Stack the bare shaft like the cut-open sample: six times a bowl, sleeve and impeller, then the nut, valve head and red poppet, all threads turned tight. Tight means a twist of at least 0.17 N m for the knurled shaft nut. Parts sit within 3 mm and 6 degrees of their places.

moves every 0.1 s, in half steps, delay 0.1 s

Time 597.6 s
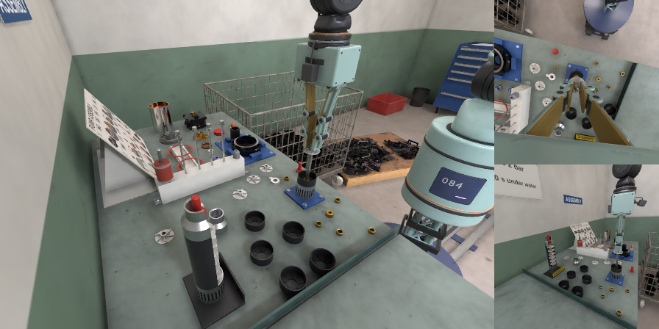C532 R546574396501600500559500419015e625404416

R500562500
R500564500
R500564500
R502560501
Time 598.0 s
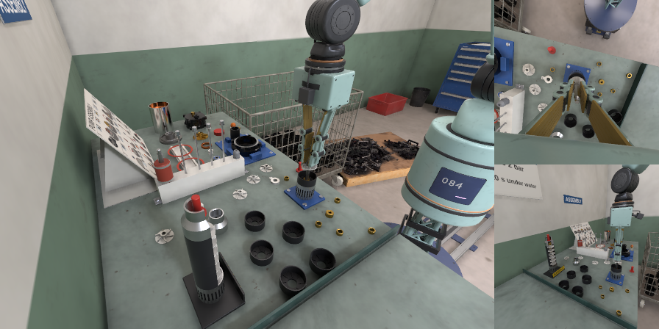C532 R546589396501600500559499419016e616410414

R502548501
R500534500500500500510
R500516500500500500506
hold
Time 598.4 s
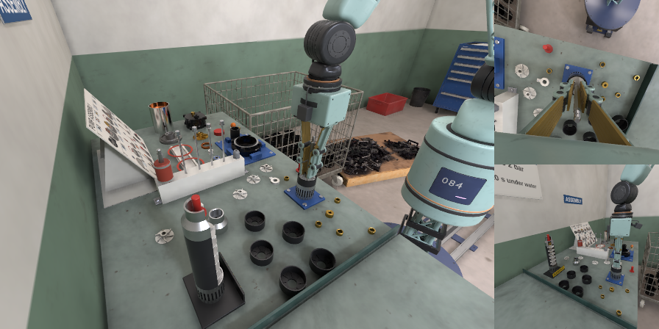C532 R546598396501600500559499419015e609415412

hold
R500498500
R500492500
R500486500502500501491
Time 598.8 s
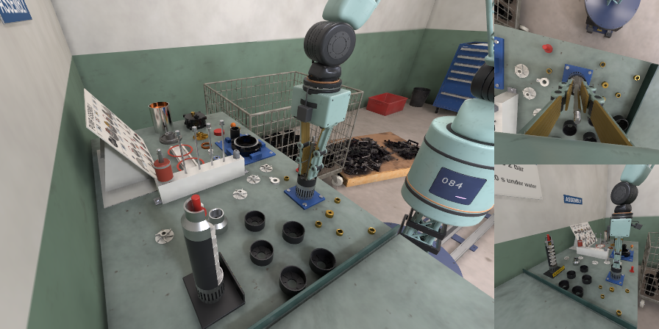C532 R546598396500600500559500419022e609415412

R500488500
R501496498500500500500
R500506500
R500514500
